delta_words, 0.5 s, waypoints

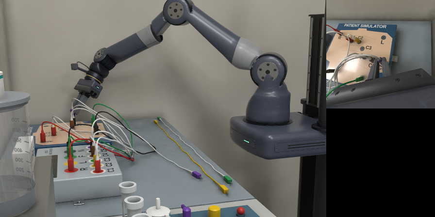R -325 290 1433, -48 79 -39, -63 0 78, 11. Base. Camera 1237, 0 20 98, 100 2 0

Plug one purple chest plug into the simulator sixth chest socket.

R right 1 down 8 close 11 B500500500
